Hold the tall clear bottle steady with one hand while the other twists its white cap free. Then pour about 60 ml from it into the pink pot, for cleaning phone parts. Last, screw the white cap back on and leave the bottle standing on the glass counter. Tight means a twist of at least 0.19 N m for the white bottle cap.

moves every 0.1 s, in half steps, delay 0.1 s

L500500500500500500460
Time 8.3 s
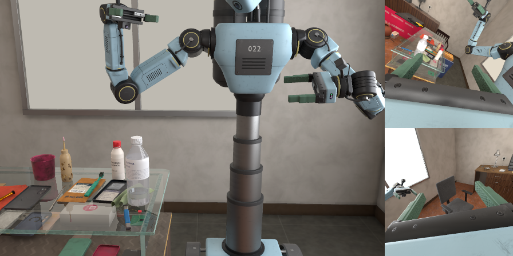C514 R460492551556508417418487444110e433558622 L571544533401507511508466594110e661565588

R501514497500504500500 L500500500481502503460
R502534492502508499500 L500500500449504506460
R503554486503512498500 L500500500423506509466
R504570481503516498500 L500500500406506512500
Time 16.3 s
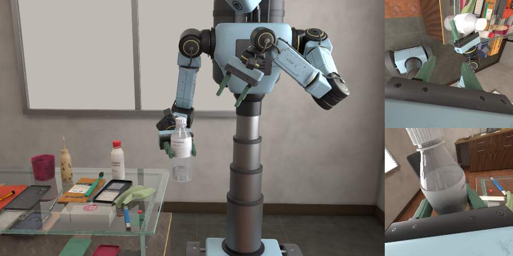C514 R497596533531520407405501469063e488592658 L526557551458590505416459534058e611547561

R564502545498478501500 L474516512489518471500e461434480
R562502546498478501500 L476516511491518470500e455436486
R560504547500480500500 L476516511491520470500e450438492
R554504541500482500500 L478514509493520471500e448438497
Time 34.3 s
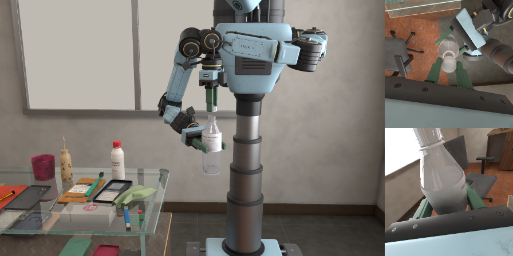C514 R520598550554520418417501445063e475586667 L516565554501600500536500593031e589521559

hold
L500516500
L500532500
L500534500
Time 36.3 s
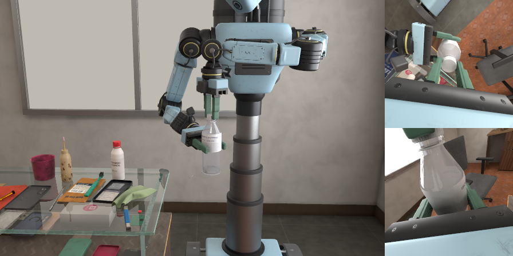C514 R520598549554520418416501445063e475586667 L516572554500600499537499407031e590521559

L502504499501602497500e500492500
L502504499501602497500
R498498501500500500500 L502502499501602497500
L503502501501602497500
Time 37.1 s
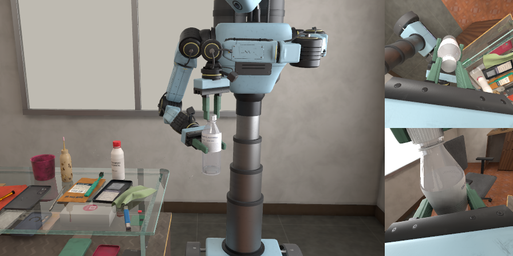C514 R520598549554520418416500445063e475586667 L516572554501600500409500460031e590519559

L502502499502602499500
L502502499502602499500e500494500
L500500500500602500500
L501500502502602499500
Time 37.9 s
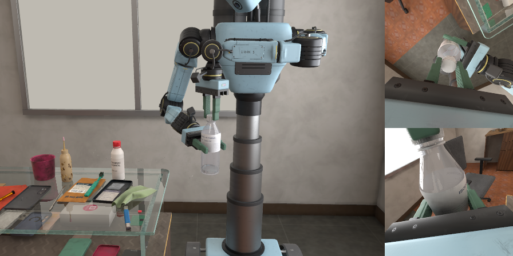C514 R520598549553520417416501446062e476586668 L516572555500600500449500586031e591519559

Le496488500
hold
hold
L501500497497502499500
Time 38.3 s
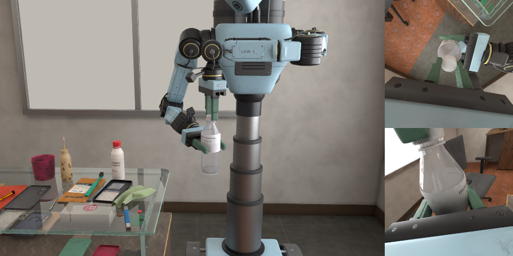C514 R520598549553521418416501446062e476587668 L516572555500600501460500592031e590517559

hold
hold
hold
hold
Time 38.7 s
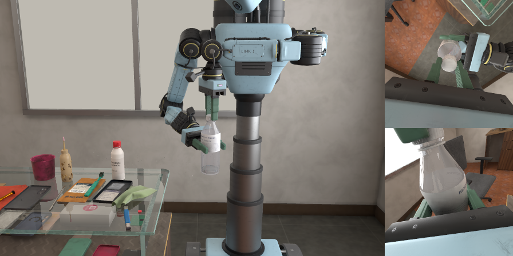C514 R520598549553520418416501446062e476587668 L516572555500600500461500592031e591517559

hold
hold
hold
hold
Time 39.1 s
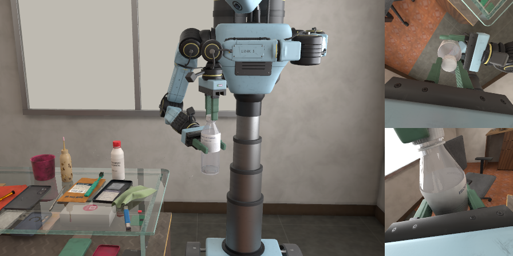C514 R520598549553520418416501446062e476587668 L516572555500600500461500592031e591517559

hold
hold
hold
hold
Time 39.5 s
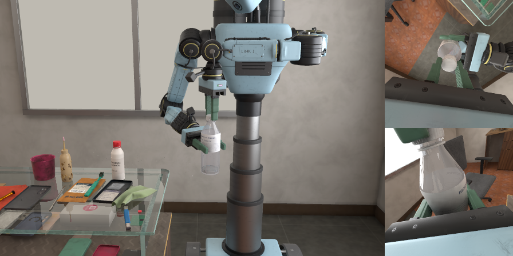C514 R520598549553520418416501446062e476587668 L516572555500600500461500592031e591517559

hold
hold
hold
hold
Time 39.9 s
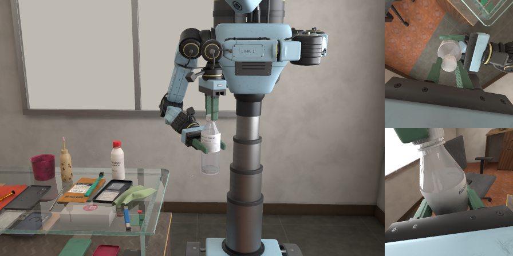C514 R520598549553520418416501446062e476587668 L516572555500600500461500592031e591517559

hold
hold
hold
hold
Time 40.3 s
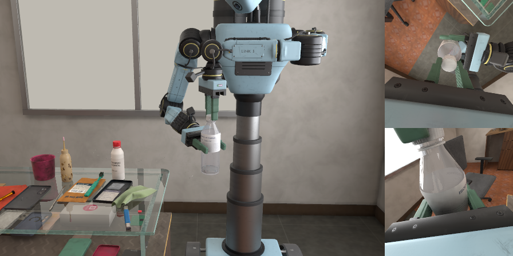C514 R520598549553520418416501446062e476587668 L516572555500600500461500592031e591517559

hold
hold
hold
hold
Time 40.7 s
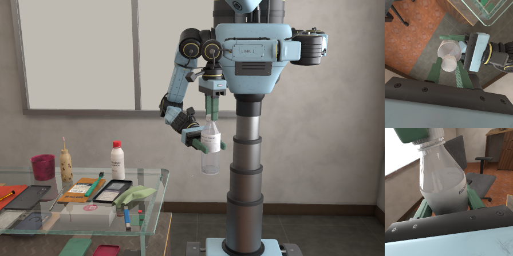C514 R520598549553520418416501446062e476587668 L516572555500600500461500592031e591517559

hold
hold
hold
hold
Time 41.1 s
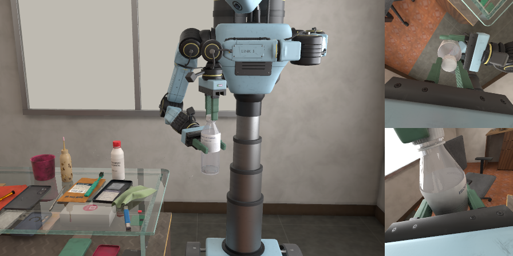C514 R520598549553520418416501446062e476587668 L516572555500600500461500592031e591517559

hold
hold
hold
hold
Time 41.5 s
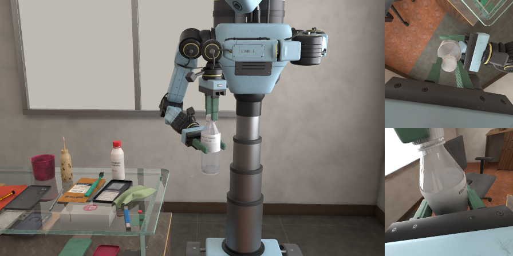C514 R520598549553521418416501446062e476587668 L516572555500600500461500592031e591517559

hold
hold
hold
hold
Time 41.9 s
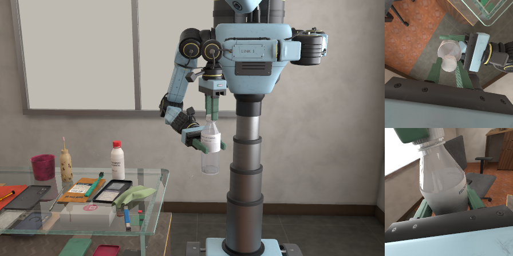C514 R520598549553521418416501446062e476587668 L516572555500600500461500592031e591517559

hold
hold
hold
hold
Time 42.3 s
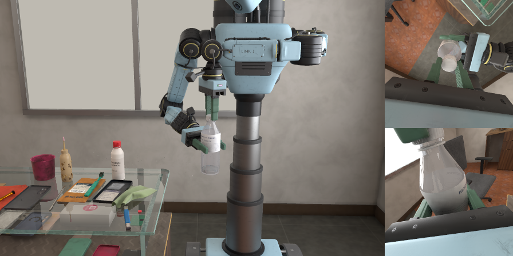C514 R520598549553521418416501446062e476587667 L516572555500600500461500592031e591517559

hold
hold
L501500497497502499533
hold
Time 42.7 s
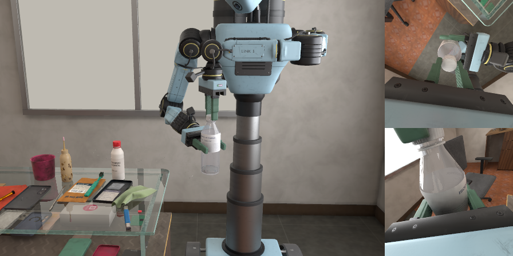C514 R520598549553520418416501446062e476587668 L516572555500600500461500592031e591517559

hold
L500500500499500498500
hold
hold
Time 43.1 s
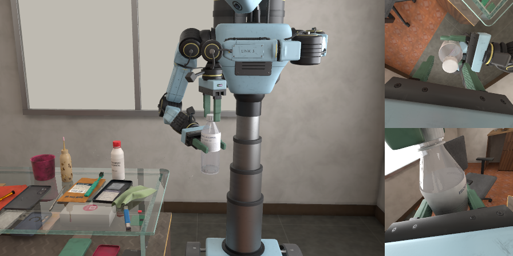C514 R520598549554520418417500445062e475586667 L516572554501600499461501592064e590517559

L501486502499500503500
L502458503497500507500
L509442506491500513500
L515446512482500521500
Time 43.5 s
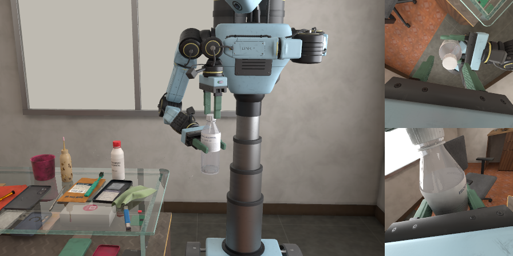C514 R520598549554520418417500445062e475586667 L517567555498600497461502592064e594513557

R500500500 L519458514478500526500
L520472513478500528500
R487498499500502500500 L519484514479500530500
R462496500500508500500 L520490516479500530500
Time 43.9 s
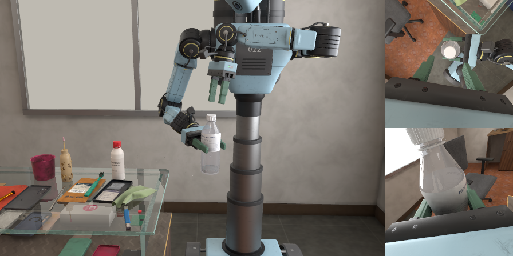C514 R520598549554520418417500445062e474586667 L521558558478596481460509591064e608511554

R436492500500512500500 L520496516479500527500
R415490500499516498500 L519498514478500526500
R400490499497518499500 L515500512482500523500
R395492498498520501500 L512500511486500519500
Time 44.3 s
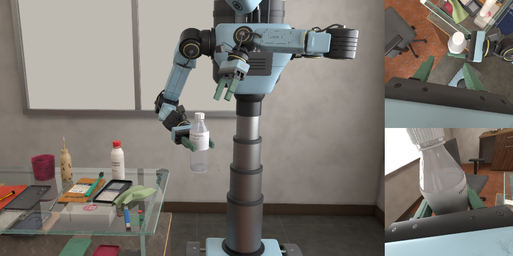C514 R505596549546520413412500453062e467581671 L525557561459585466458515589064e618513554

R393494499498520501500 L510500508491500513500
R393498499498520501500
R397504499498520501500e486482511
R405512499497520499500e510498508
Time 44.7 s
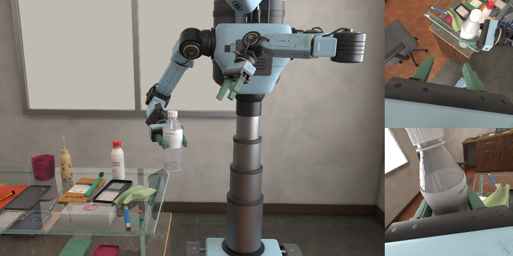C514 R484595549534519408406499465062e460576674 L527557562452579462456517588064e621515554

R423524501500516500500e528512503
R450536499500510500500e537524495
R473538498500506500500
R490532499
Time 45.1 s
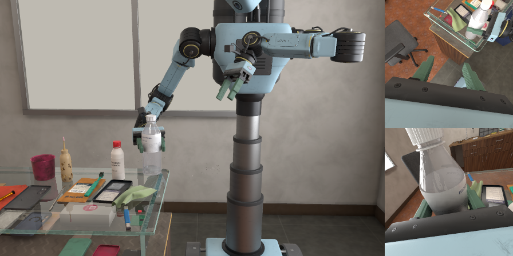C514 R467601549523518404403499476062e467580674 L526557562452579462456517588064e621515554

R498520501
R500508500
hold
hold
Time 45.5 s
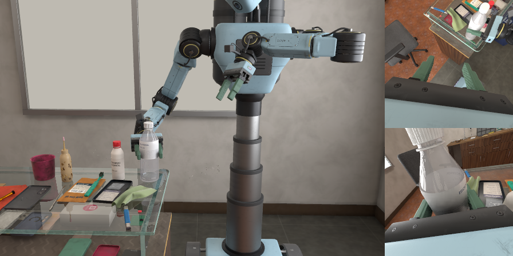C514 R466604549522518404403499477062e469581673 L526557562453579462456517588064e621515554

R500500500500500500527
hold
hold
hold
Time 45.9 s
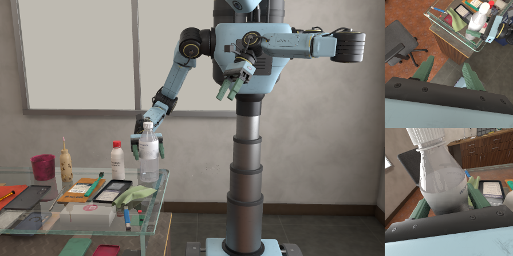C514 R466604549522518404403499477088e469581673 L526557562453579462456517588064e621515554

hold
hold
R499500503
R495498522
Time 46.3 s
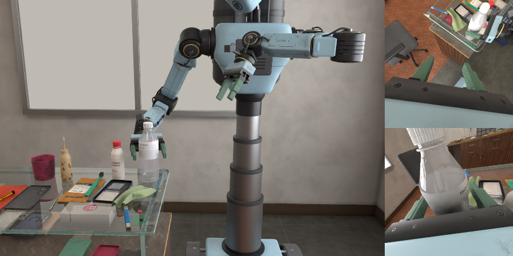C514 R466604549522518404403499477089e469581673 L526557562453579462456517588064e621515554

R489494547
R486484563
R486474571
R484464569
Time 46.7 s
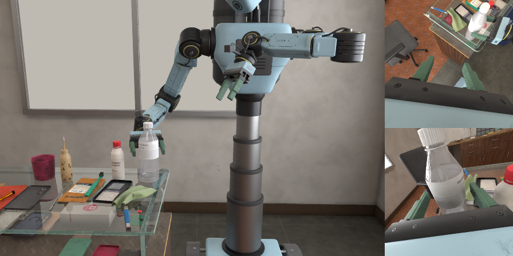C514 R463602559523518404403499477089e474576684 L526557562453579462456517588064e621515554

R485458562
R488460548
R493468533
R496482517
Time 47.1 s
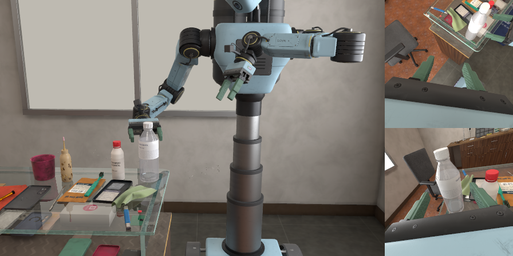C514 R460593572522518404403499477089e476569693 L526557562453579462456517588064e621515554

hold
hold
hold
hold
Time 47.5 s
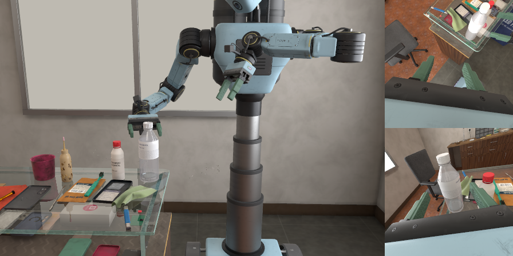C514 R460592573523518404403499477089e476569693 L526557562453579462456517588064e621515554

hold
hold
hold
hold
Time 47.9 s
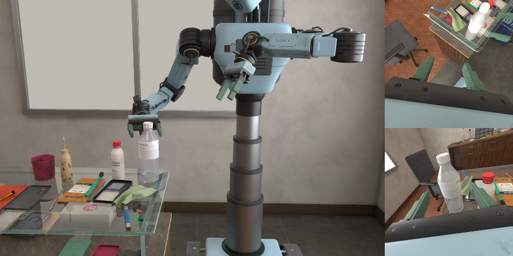C514 R460592573523518404403499477089e476569693 L526557562453579462456517588064e621515554

hold
hold
hold
hold
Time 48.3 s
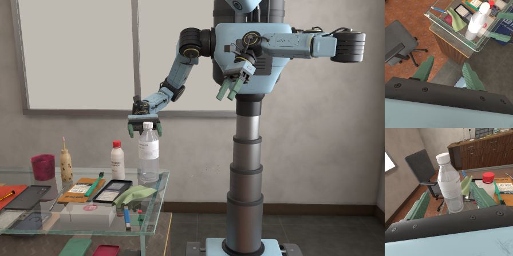C514 R460592573523518404403499477089e476569693 L526557562453579462456517588064e621515554

hold
hold
hold
hold
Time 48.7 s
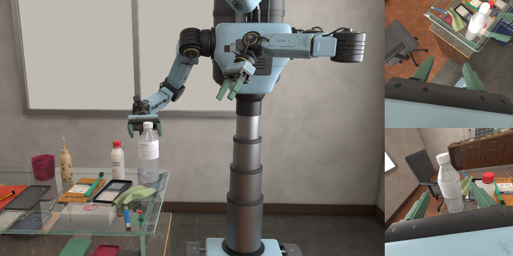C514 R460592573523518404403499477089e476569693 L526557562453579462456517588064e621515554

done
